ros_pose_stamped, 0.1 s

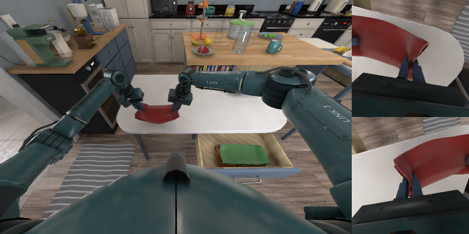R 558 4 888, 10 25 -96, -1 97 25, 11. L 557 189 893, 12 -25 -96, 0 97 -25, 12. Base. Head 0 49. Camera 107 0 1340, 66 0 -75, 0 -100 0
right_pose: {position: {x: 0.5576, y: 0.0041, z: 0.8880}, orientation: {x: 0.002, y: 0.991, z: 0.127, w: 0.050}}
right_gripper: {position: 0.0112}
left_pose: {position: {x: 0.5574, y: 0.1895, z: 0.8934}, orientation: {x: -0.007, y: 0.990, z: -0.128, w: 0.058}}
left_gripper: {position: 0.0117}
base: {forward: 0.0000, left: 0.0000, turn_left: 0.000}
head: {pan: 0.001, tilt: 0.852}

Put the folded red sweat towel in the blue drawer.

right_pose: {position: {x: 0.5582, y: 0.0028, z: 0.8876}, orientation: {x: 0.002, y: 0.991, z: 0.123, w: 0.050}}
right_gripper: {position: 0.0063}
left_pose: {position: {x: 0.5575, y: 0.1909, z: 0.8929}, orientation: {x: -0.007, y: 0.990, z: -0.126, w: 0.058}}
left_gripper: {position: 0.0062}
base: {forward: -0.0004, left: -0.0157, turn_left: 0.000}
